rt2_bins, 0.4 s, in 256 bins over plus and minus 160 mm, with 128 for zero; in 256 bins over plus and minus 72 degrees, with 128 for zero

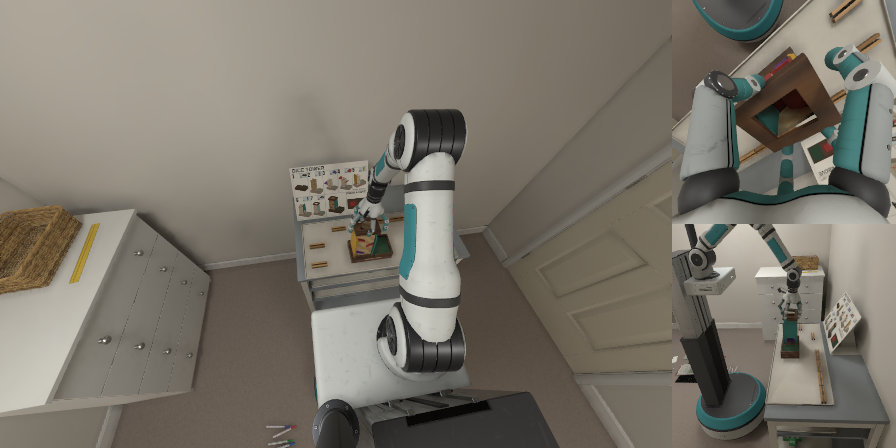R 547 -41 248, -13 10 -99, 99 -1 -13, 95, tips 0 -48 148, 74 -24 146, 31 50 148, -30 51 148, -74 -24 147. Base. Camera 15 176 1050, 57 -9 -82, -15 -99 0

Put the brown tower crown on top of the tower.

0 125 131 125 127 119 127 126 128 128 128 128 128 128 128 128 128 128 128 128 128 128 128 128 128 128
